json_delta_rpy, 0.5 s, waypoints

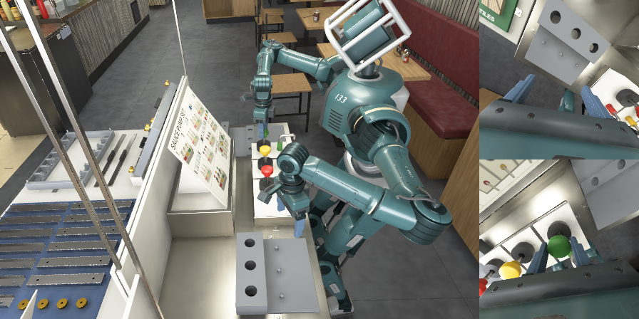R 367 -79 221, 0 0 -100, -30 -95 0, 42. L 323 411 251, 0 0 -100, 35 -94 0, 90. Base. Camera 418 992 913, 4 -79 -61, -100 0 -6

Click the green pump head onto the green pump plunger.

{"right": {"position": {"x": -0.7, "y": -0.7, "z": 12.3}, "rotation": {"roll": -0.3, "pitch": -0.2, "yaw": 0.0}, "grip": 0.50}, "left": {"position": {"x": -0.3, "y": 0.2, "z": -0.1}, "rotation": {"roll": 0.1, "pitch": 0.0, "yaw": 0.1}}, "base": {"forward": -0.7, "left": 0.2, "turn_left": 0.0}}
